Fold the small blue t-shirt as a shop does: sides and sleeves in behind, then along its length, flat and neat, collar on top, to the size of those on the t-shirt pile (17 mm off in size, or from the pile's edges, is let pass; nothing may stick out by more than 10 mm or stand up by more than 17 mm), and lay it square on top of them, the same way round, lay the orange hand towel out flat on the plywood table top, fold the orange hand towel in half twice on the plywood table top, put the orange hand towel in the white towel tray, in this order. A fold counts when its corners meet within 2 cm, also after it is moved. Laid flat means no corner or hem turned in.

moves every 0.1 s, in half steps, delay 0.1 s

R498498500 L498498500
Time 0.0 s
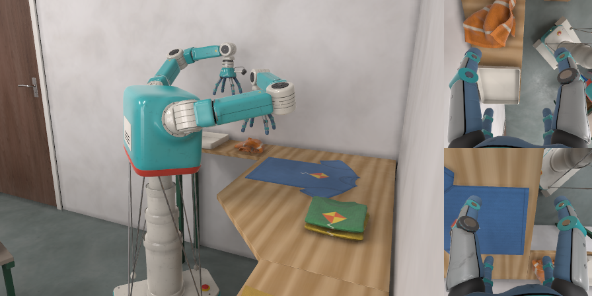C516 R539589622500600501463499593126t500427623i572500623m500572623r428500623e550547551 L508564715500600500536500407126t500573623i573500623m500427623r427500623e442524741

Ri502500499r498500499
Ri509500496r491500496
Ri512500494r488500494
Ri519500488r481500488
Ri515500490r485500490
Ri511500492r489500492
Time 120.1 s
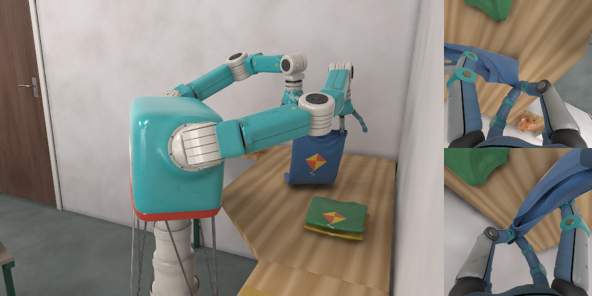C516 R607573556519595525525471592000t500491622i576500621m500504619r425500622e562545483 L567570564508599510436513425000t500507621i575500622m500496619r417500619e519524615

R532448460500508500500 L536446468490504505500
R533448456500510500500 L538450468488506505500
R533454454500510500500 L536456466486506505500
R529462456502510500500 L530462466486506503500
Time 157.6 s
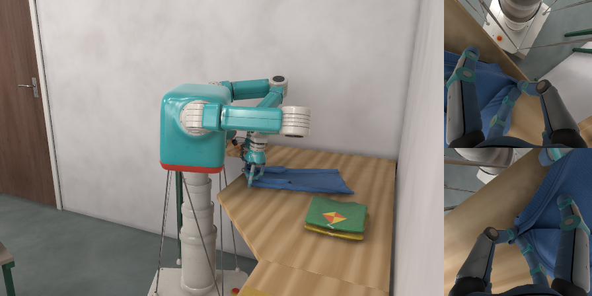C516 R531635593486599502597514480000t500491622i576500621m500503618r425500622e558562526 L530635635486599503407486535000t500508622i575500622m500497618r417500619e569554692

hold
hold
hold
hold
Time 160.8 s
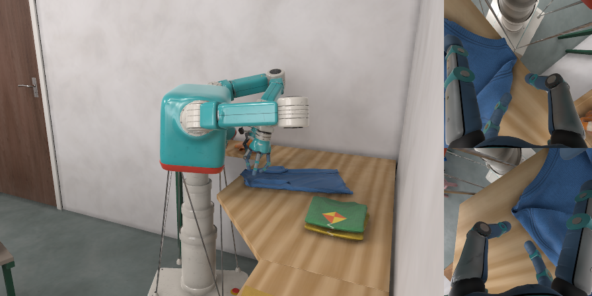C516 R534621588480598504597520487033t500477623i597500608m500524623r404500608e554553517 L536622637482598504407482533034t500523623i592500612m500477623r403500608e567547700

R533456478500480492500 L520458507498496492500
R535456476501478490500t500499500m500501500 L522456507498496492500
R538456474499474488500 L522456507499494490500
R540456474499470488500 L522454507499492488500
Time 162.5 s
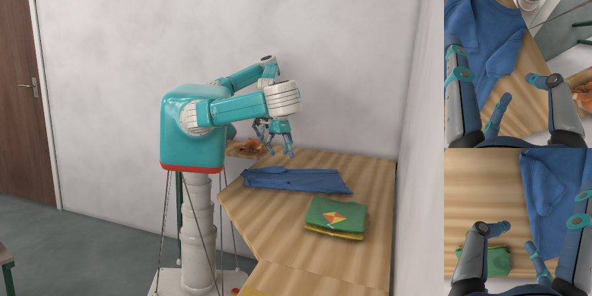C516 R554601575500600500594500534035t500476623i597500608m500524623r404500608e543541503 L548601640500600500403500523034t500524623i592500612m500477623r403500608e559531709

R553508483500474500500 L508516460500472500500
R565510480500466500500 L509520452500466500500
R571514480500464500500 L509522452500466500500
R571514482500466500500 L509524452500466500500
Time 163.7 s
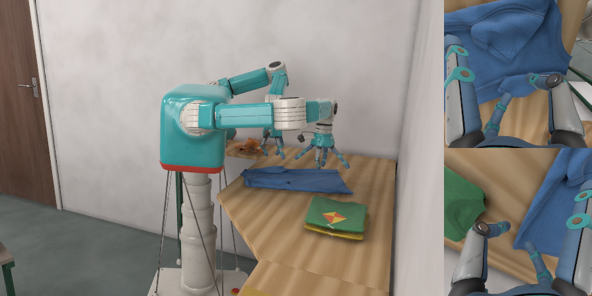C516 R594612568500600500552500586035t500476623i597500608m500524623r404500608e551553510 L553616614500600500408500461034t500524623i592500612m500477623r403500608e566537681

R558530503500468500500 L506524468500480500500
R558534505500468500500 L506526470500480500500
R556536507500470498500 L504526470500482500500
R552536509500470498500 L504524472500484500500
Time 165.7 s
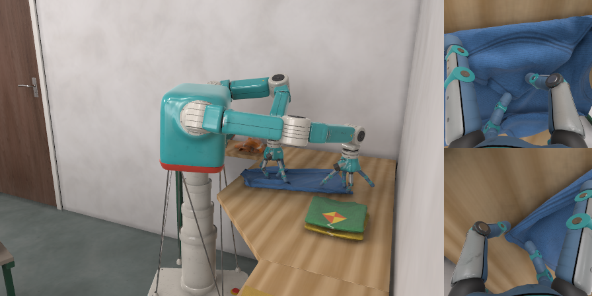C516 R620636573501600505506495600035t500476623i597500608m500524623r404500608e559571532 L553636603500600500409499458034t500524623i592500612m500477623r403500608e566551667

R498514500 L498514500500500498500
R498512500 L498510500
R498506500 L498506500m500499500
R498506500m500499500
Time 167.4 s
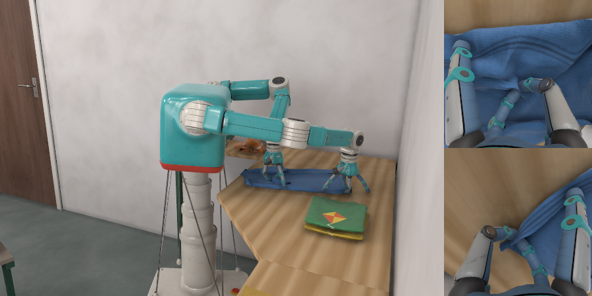C516 R621640575501600505506495600000t500491619i585500617m500503615r415500617e559573535 L553640603500600500409500458000t500509620i584500618m500496616r416500618e567553666

R500498506t500520487m500477483r506500503 Lt500479486i495500503m500524482r503500502
R500498504t500520487m500477483r506500503 Lt500480487m500523483
Rt500519488i497500502m500478484r505500502 Lt500481487m500522483r501500501
Rt500520486m500476482 Lt500480486m500524481
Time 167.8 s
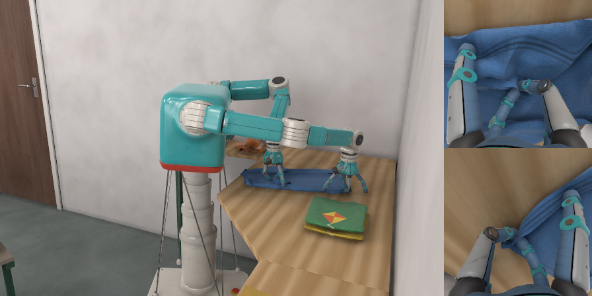C516 R621640576501600505506495600000t500492621i582500619m500504618r422500620e559573536 L553640603500600500409500458000t500508621i580500620m500495618r419500620e567553667

Rt500522484m500474478r502500501 Lt500478484m500526478r499500499
Ri499500500 Lm500527477r497500498
R498500500t500522483m500473477 Lt500478483
hold
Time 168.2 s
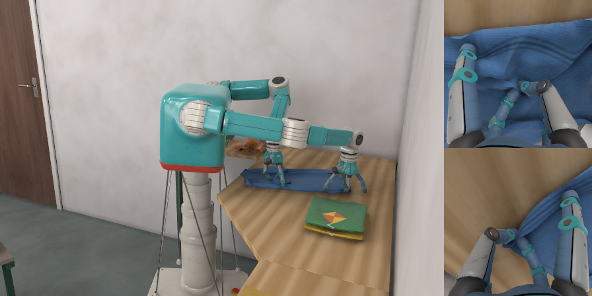C516 R621640576501600505506495600000t500492621i582500619m500505619r424500622e559573536 L553640603500600500409500458000t500508621i579500620m500494619r419500620e567553667

Ri497500502
Ri495500502
Ri496500502
Ri497500501
Ri496500502
hold
Ri495500502 L498500502
R500494502i496500502 L498492504
R500486506 L500482506
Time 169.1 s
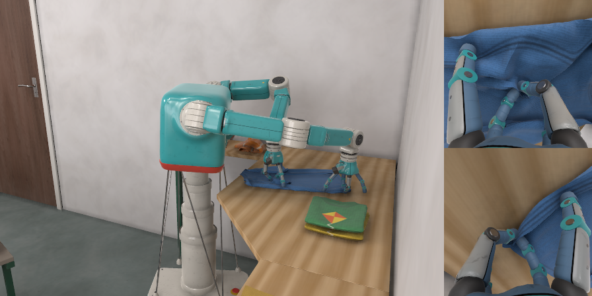C516 R620640576500600505506495600000t500492621i579500620m500505619r425500622e559573536 L553640603500600500409500458000t500508621i579500621m500494619r418500619e567553667

R500480506 L500476506
R498478506 L500474506
R498478506 L498474506
R500478506 L498476506
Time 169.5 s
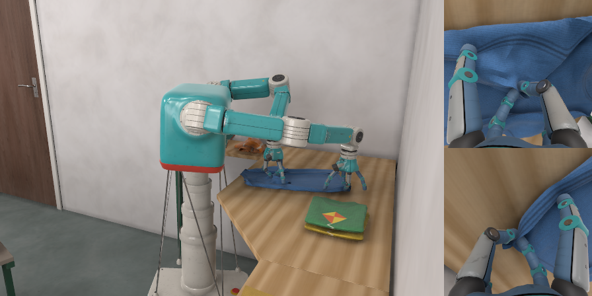C516 R620636578500600505506495600000t500492621i576500622m500505619r425500622e560571537 L553635605500600500409500458000t500508621i579500621m500494619r418500619e567549669

L500484504
hold
R498498500
hold
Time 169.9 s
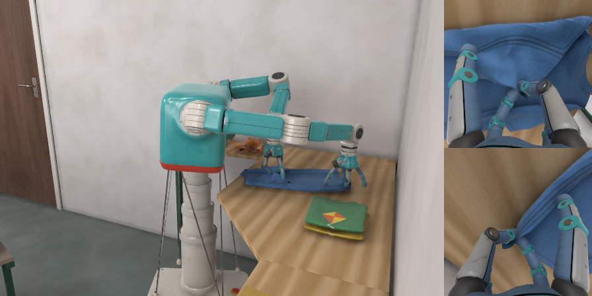C516 R621635578500600505506495600000t500492621i576500622m500505619r425500622e560571537 L553633605500600500409500458000t500508621i579500621m500494619r418500619e567548670

hold
R498496500
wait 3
R500492506 L494496506500494500500
R499488514 L491492512500488500500
R499486524502500500500e503488516 L489488519500482500500
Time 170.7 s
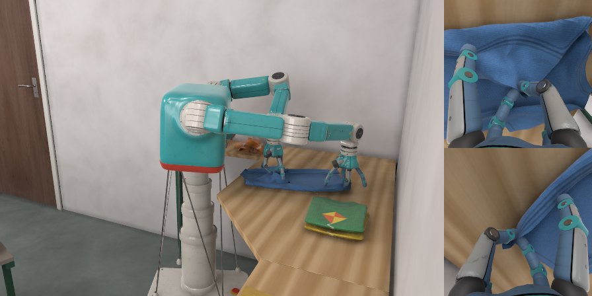C516 R621634579501600505506495600000t500492621i576500622m500505619r425500622e560570538 L553633606500600500410500456000t500508621i579500621m500494619r418500619e567548671

R500486528 L487488521500478500500
R500488530 L485492521500474500500
R500492530502500500500 L485496521500474500500e499486512
R500498530 L487500519500476500500e499488510
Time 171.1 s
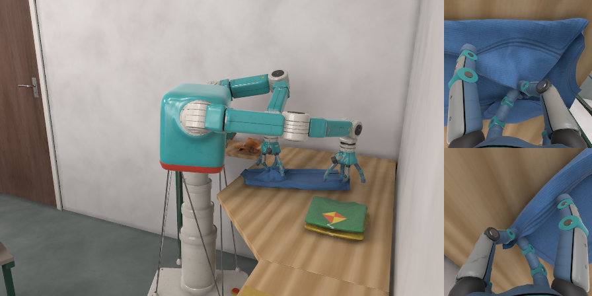C516 R621632584500600506506494600000t500492621i576500622m500505619r425500622e561569542 L550631610500600500418500443000t500508621i579500621m500494619r418500619e567546673

R500504530502500498500 L489506517500476500500
R500512530502500498500 L489514515500476500500
R501518526 L489520515500476500500
R501516522502500500500 L491518512500480500500
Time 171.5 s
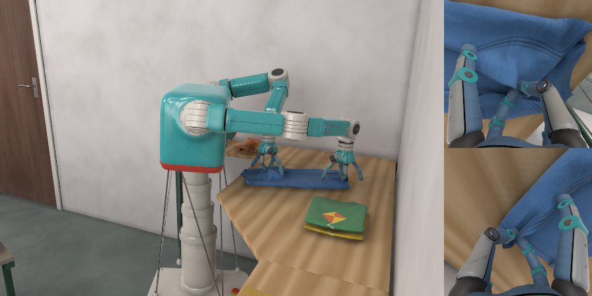C516 R621633591501600508506492600000t500492621i576500622m500505619r425500622e561570547 L548633614500600500430500429000t500508621i579500621m500495619r418500619e567545675

R499512518 L494514506500486500500
R498506508 L496506502
hold
hold
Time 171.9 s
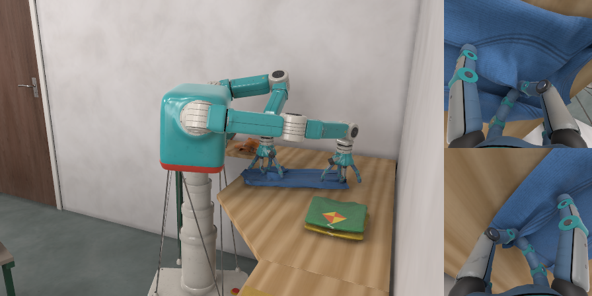C516 R621637595500600509506491599000t500492621i576500622m500505619r425500622e560572552 L547637615500600500437500422000t500508621i579500621m500495619r418500619e567547675

hold
hold
R500498506502500500500 L498500504508500492500
R499498510504500498500 L496502508519500485500
R499500512504500498500 L493500510523500483500
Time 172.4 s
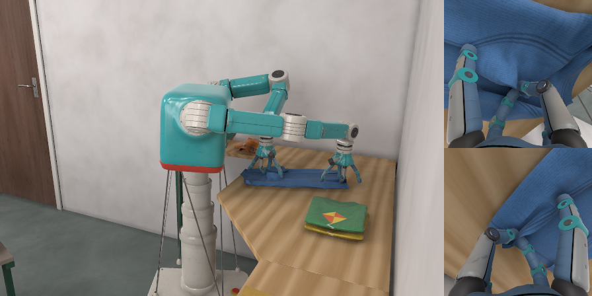C516 R622637596501599510506490599000t500492621i576500622m500505619r425500622e560572552 L547637616505600506438508422000t500508621i579500621m500495619r418500619e566545671

R499500510504500500500m500473477 L494500508521500483500t500479484m500527477r497500498
Rt500515489i505500497m500481485r495500498 L496500506t500485489i504500497m500520485r496500498
Rt500502498i512500494m500498498r488500494 L498498502504500496500t500499498i512500492m500503498r491500493
Rt500491502i516500490m500512504r483500489 Lt500509502i513500491m500489504r492500494
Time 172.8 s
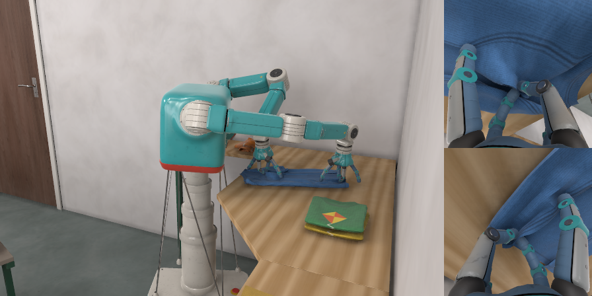C516 R622637597501599512506488599000t500492621i580500620m500505619r420500620e560573553 L547637618513598516439521424000t500508621i582500619m500495619r415500617e564544664

Rt500490502i514500490m500514504r486500490 Lt500511502i511500492m500486504r489500491
R498496500t500490502i510500492m500515505r490500492 Lt500511502i508500494m500485504
Rt500496501m500507502r494500495 Lt500505501m500492502
Ri507500494 Lt500501500i504500497m500498501
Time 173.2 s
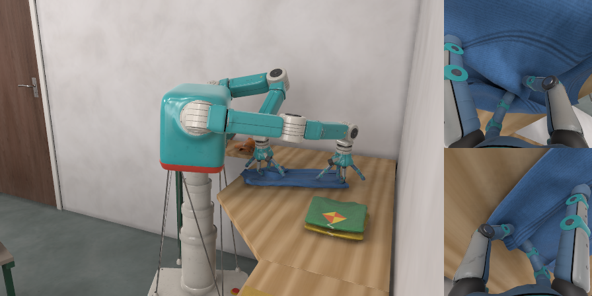C516 R622637597501599512506488599022t500482623i592500612m500517623r407500611e560573553 L547637618513598516439521424024t500519623i593500611m500482623r405500610e564544664

Ri503500497 Lt500498500m500501500
Rr499500499
Lt500499500
hold
R498496502 L498498502
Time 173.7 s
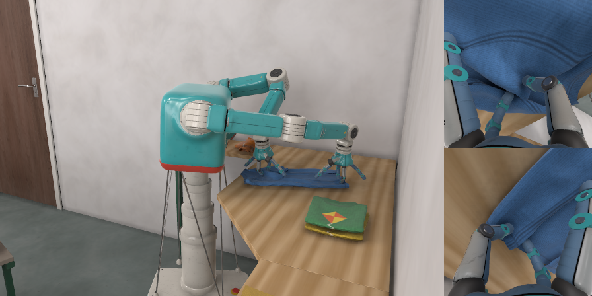C516 R622637597501599512506488599023t500482623i596500608m500518623r404500608e560573553 L547637618513598516439521424023t500518623i596500608m500482623r404500608e564544664

R499496510 L504498506
R501498520t500499500 L509498513t500501500m500499500
R502498530 L513498521
R502496536t500499500m500501500 L517496525t500502500
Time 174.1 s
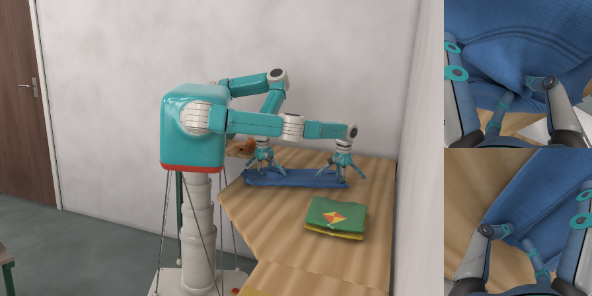C516 R622637600500599512506488599024t500481623i596500608m500518623r404500608e560573556 L548637620513598516439521424024t500518623i596500608m500481623r404500608e565544665

R500496534t500499500 L515496521m500499500
R499496526t500498500m500502500 L513496517t500502500m500498500
R497490514m500502500 L507488510
R496482508t500497500m500503500 L504478508t500502500m500497500
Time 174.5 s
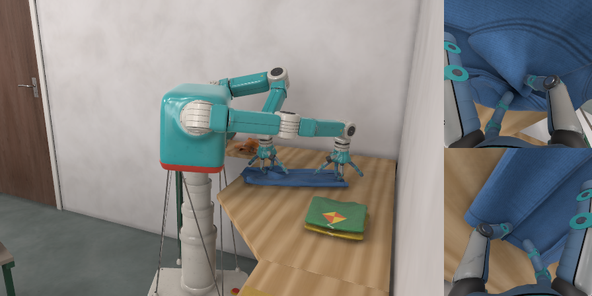C516 R622637606500599512506488599027t500480623i596500608m500520623r404500608e558574567 L551637624513598516439521424027t500521623i596500608m500480623r404500608e566543670

R494470504 L502466504
R492460502m500502500 L504458504t500502500m500498500
R490456497500498498500 L506458508498498500500t500501500e493468520
R484458493500496500500m500501500 L511460515t500501500m500499500
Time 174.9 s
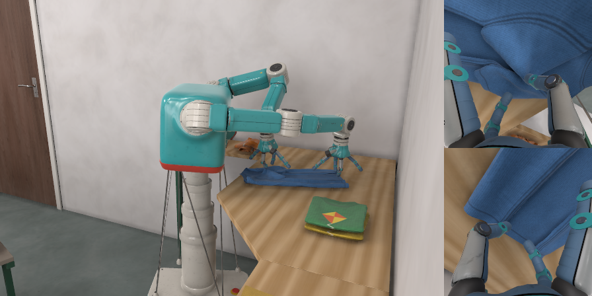C516 R621630607501599512505488599032t500477623i596500608m500522623r404500608e560569561 L553629625513598516439520423032t500523623i596500608m500478623r404500608e565537675

R475460485498492500500 L521464521498496502500
R467458478498486500500t500499500m500501500e508468434 L530464530496496504500m500499500
R458458470496482500500 L540466538494494506500
R448456465494478500500 L548464545492492506500
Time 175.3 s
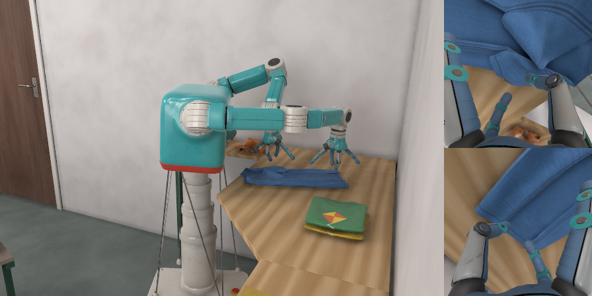C516 R616622603501599510498490599033t500477623i596500608m500523623r404500608e561565551 L558623630511598514441517421033t500523623i596500608m500477623r404500608e564533683

R438454458494474500500 L557466553492490506500
R433454452494470500500m500501500 L563466560490490507500t500501500m500499500
R425452446492466500500 L570468566490488507500
R423454446490466499500 L572470568490488507500
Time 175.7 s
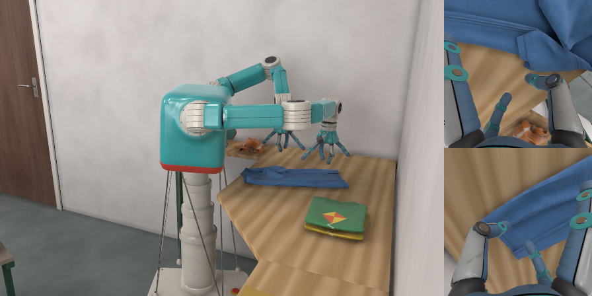C516 R600612591500600504475496597034t500476623i596500608m500524623r404500608e559556529 L573615644504600506447507415034t500524623i596500608m500476623r404500608e561532707

R433460450492470500500 L563476560490490505500
R450470463494478502500e480474457 L546482545492492504500e484500541
R471484480498488502500 L525488523e491496518
hold
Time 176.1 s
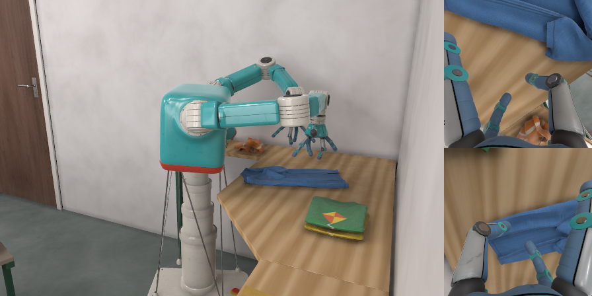C516 R590606583501600500459500591035t500476623i596500608m500524623r404500608e555552520 L583611653500600500452500412035t500524623i596500608m500476623r404500608e558533716

R498498500
L498498500500500500500
hold
L496498498500498500500
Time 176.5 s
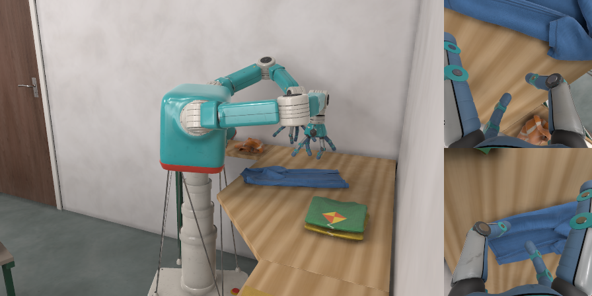C516 R589606583500600500459500591035t500476623i596500608m500524623r404500608e555551519 L584611653500600500452500412035t500524623i596500608m500476623r404500608e557533717

L493504490500494500500
L485510481500488500500
L476518469500480500500
L470522458500474500500
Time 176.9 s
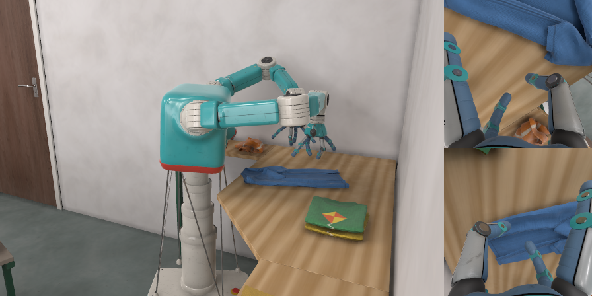C516 R589606583500600500459500591035t500476623i596500608m500524623r404500608e555551519 L581613650500600500458500409035t500524623i596500608m500476623r404500608e558533715

L467526454500472500500
L466526456500472500500
L466526456500470500500
L468524456500472500500
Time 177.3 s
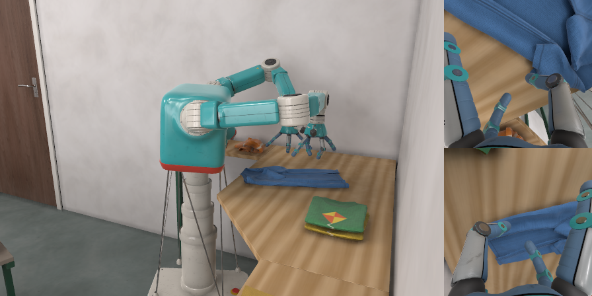C516 R589606583500600500459500591035t500476623i596500608m500524623r404500608e555551519 L575619641500600500478500402035t500524623i596500608m500476623r404500608e562535707

L474520464500476500500
L481514477498484500500
L489506487498492500500
hold
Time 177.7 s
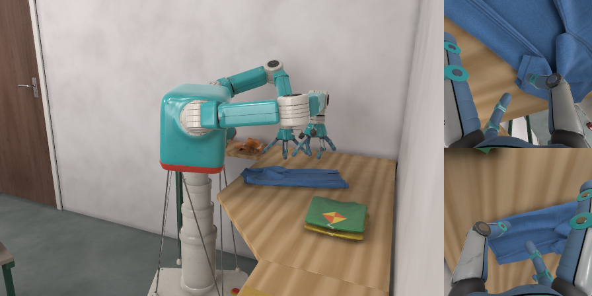C516 R589606583500600500459500591035t500476623i596500608m500524623r404500608e555551519 L570624634500600500493500400035t500524623i596500608m500476623r404500608e564536699

hold
hold
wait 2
L488506507498494500500
L477516515496490500500e497498512
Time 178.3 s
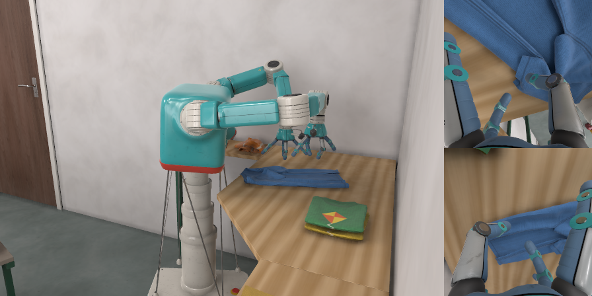C516 R589606583500600500459500591035t500476623i596500608m500524623r404500608e555551519 L570624634500600499494499400035t500524623i596500608m500476623r404500608e564537699

L469526522494486500500
L465530524492484500500
L469534520492486500500
L479532515494490500500
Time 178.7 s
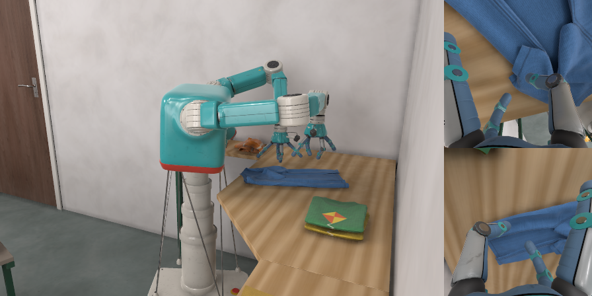C516 R589606583500600500459500591035t500476623i596500608m500524623r404500608e555551519 L564629638500600495503495400035t500524623i596500608m500476623r404500608e564537702

L490528505
L494526502
L498526500
L498522500
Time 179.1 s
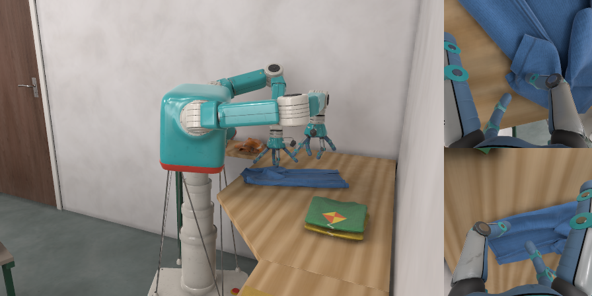C516 R589606583500600500459500591035t500476623i596500608m500524623r404500608e555551519 L561636640500600493508493401035t500524623i596500608m500476623r404500608e565542704

L498516500
L500512500
hold
hold
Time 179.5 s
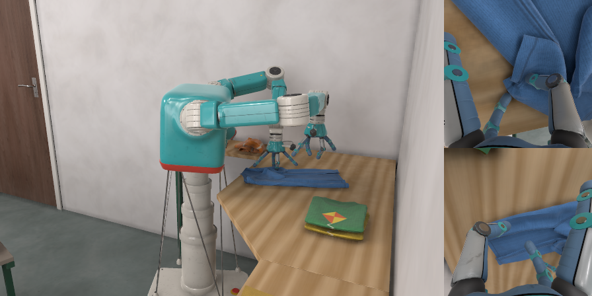C516 R589606583500600500459500591035t500476623i596500608m500524623r404500608e555551519 L561640640501600492508492401035t500524623i596500608m500476623r404500608e566545703

hold
L498506504t500499500m500502500
L498504506t500493498i498500502m500510497r502500502
L498504508t500485493i496500504m500521490r505500504
L499504510t500482491i495500504m500524487r505500504
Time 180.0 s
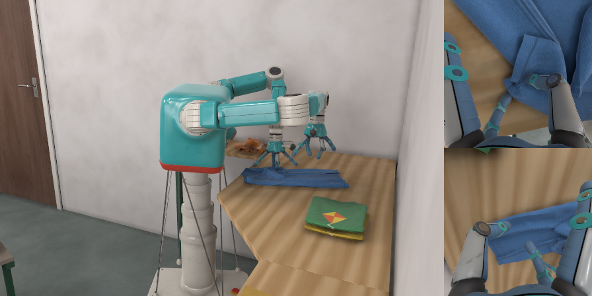C516 R589606583500600500459500591035t500476623i596500608m500524623r404500608e555551519 L561640640501600492508492401032t500523623i596500609m500478622r404500609e566545703

L500500508t500479488i494500505m500527482r505500504
L498496506t500484491i495500504m500520487r505500504
L498496506i495500504m500517489r505500504
L498498506t500486491i495500504m500519487r506500504
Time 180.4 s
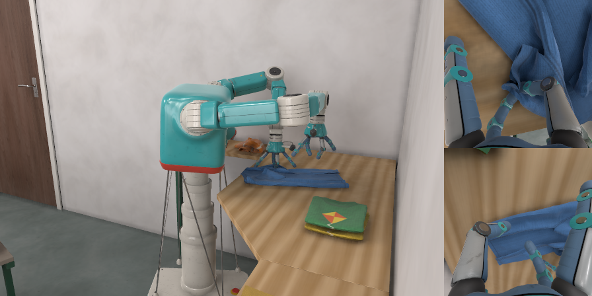C516 R589606583500600500459500591035t500476623i596500608m500524623r404500608e555551519 L561641641500600493508493401000t500509617i590500614m500495615r410500613e566545704

L498498506t500484490m500520486r506500504
L498496506t500482489m500521485r506500504
L498496506t500480488m500522484r506500503
L498498506t500479487i499500501m500523483r505500503
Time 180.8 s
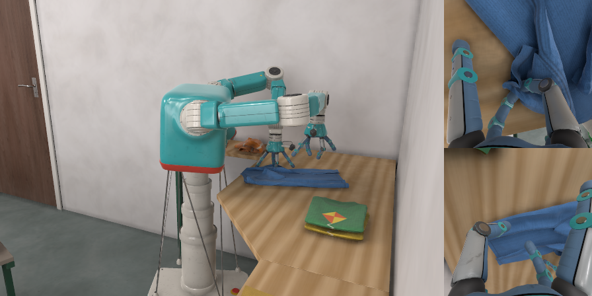C516 R589606583500600500459500591035t500476623i596500608m500524623r404500608e555551519 L561641643500600493508493401000t500509620i586500617m500496616r416500618e565545706

Lt500479486m500524482
Lt500480486m500524482r504500502
Lt500479485m500525480r502500501
L500500502t500478483m500526478
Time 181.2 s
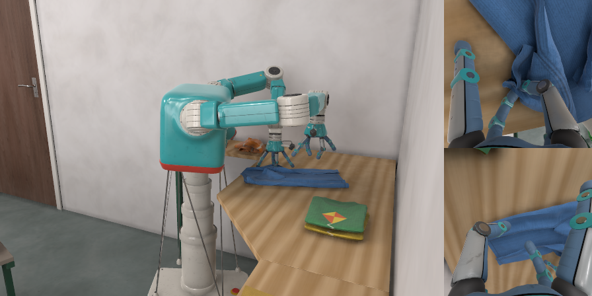C516 R589606583500600500459500591035t500476623i596500608m500524623r404500608e555551519 L561640643500600492508492401000t500508621i584500618m500495619r422500621e565544706

Lm500527477r501500500
hold
Lr502500500
Lr502500501
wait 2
L496486498504504500500
L492472494506508500500e499476484
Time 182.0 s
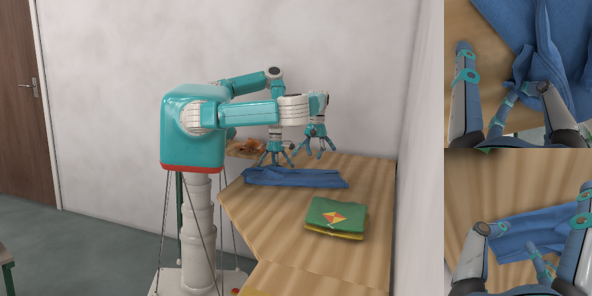C516 R589606583500600500459500591035t500476623i596500608m500524623r404500608e555551519 L561640643500600492507492401000t500508621i584500618m500494619r424500622e565545706

L491464489506508498500e497470480
L493464490506508498500e497476484
L492466492506510500500e495476484
L492468492506510500500e495474484
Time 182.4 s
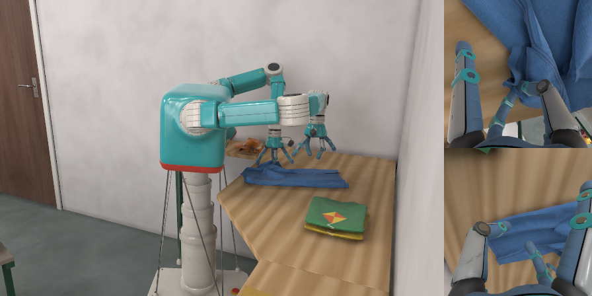C516 R589606583500600500459500591035t500476623i596500608m500524623r404500608e555551519 L560634642501600497502497400000t500508621i584500618m500494619r425500622e564539703

L492478496e498490494
L496490498e500498498
hold
hold
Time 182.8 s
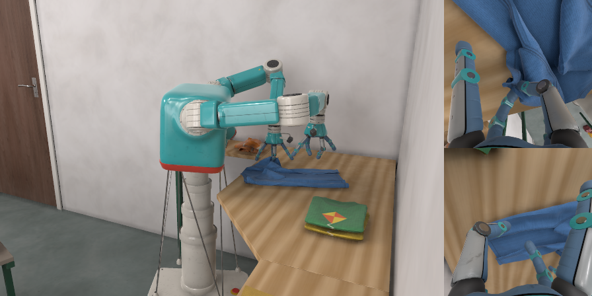C516 R589606583500600500459500591035t500476623i596500608m500524623r404500608e555551519 L559630641500600500497500400000t500508621i584500618m500494619r425500622e564536701

hold
R480500501500498500500t500501500m500499500
R462506500500496500500t500503500m500496500
R444514501500492500500t500506498i499500501m500492497r500500501
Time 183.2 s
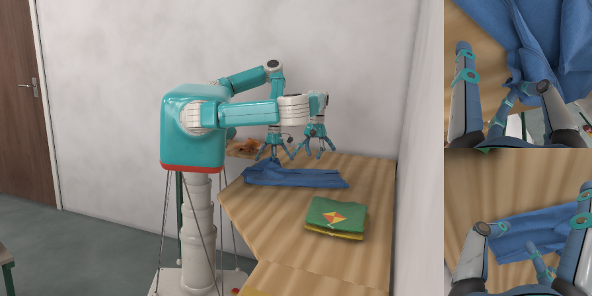C516 R587606583500600500458500591034t500477623i596500608m500524623r404500608e554551518 L559630641500600500497500400000t500508621i584500618m500494619r425500622e564536701

R430520504500490500500t500504500i500500501m500497500
R423522510500490500500t500504499m500494498
R425520514500490500500t500510496i496500504m500486494r505500504
R427522516500490500500t500504501i499500500m500497501r500500499
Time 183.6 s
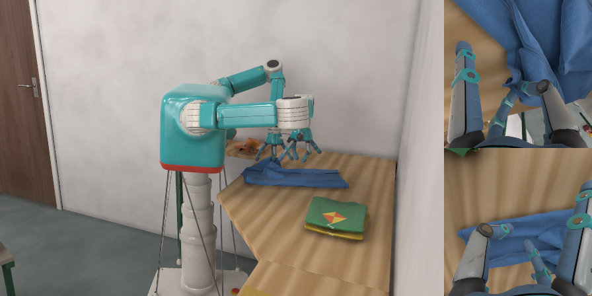C516 R574610584501600500452500588024t500482623i597500608m500519622r404500609e553553514 L559630641500600500497500400000t500508621i584500618m500494619r425500622e564536701

R431524520500490500500t500502501i501500499m500500502r499500499e505504510
R435524524500490500500t500500502m500502503e509506521
R438524529500490500500t500502499m500498499
R438526535500488502500t500511495i497500502m500485492r503500503
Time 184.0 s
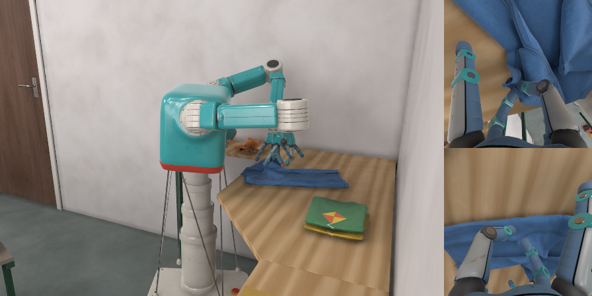C516 R558617589501600500445500584014t500487623i596500609m500514623r404500608e554555517 L559630641500600500497500400000t500508621i584500618m500494619r425500622e564536701

R437526543500488502500t500504501i500500499m500497501r500500501
R437528555500488500500t500501502i501500499
R434530560500488500500t500500503m500503504r499500499
R439528559500488500500t500504501m500498502
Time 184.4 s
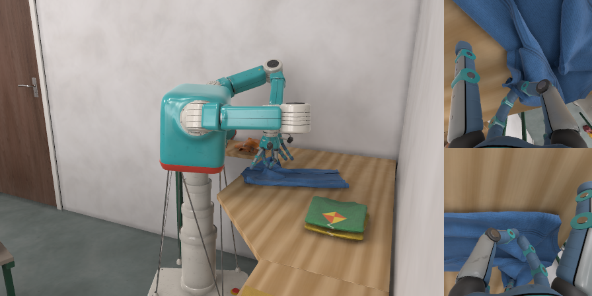C516 R544623599500600500438500578005t500491623i596500609m500509623r405500610e559560531 L559630641500600500497500400000t500508621i584500618m500494619r425500622e564536701

R449530553500490500500t500505500m500495500
R466530536500494500500t500505500m500495500
R479526521500496500500t500503498m500495497
R489516509t500512492i497500503m500483489r501500500
